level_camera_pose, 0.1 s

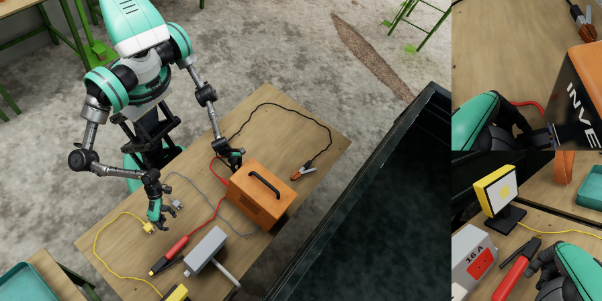R -109 1283 421, 58 80 -13, -45 18 -87, 27, tips 14 17 125, 15 76 125, 7 44 74, -10 40 66, -22 39 59. L 188 1363 719, 16 84 -52, -53 -37 -76, 7, tips 11 -32 124, 15 -63 125, 7 -45 63, -10 -43 56, -22 -42 51. Base. Camera 2281, 8 85 52, 100 -10 0
R473821355558580487455518413027t500500500i500500500m500500500r500500500l500500500 L547841430516584448447463424007t500500500i500500500m500500500r500500500l500500500 B500500500

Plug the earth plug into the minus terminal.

R473821355558580487455519413027i500501500m500500499l501500500 L549840428516583447446463424000t509467485i507534483
